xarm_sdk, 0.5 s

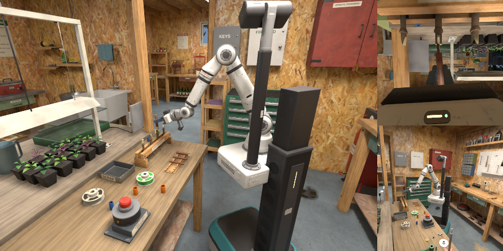R 435 486 997, 66 67 -34, -73 68 -8, 14. Base. Camera -723 744 1401, 87 -36 -35, -38 -92 -1
arm.set_servo_cartesian([435.5, 486.2, 997.5, -167.6, 69.4, -121.6])
arm.set_gripper_position(110)
base.move(0.0, 0.0, 0.0)

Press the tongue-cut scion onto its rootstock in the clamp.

arm.set_servo_cartesian([433.5, 488.8, 992.6, -170.3, 69.1, -124.2])
arm.set_gripper_position(0)
base.move(0.1, 0.0, 0.0)
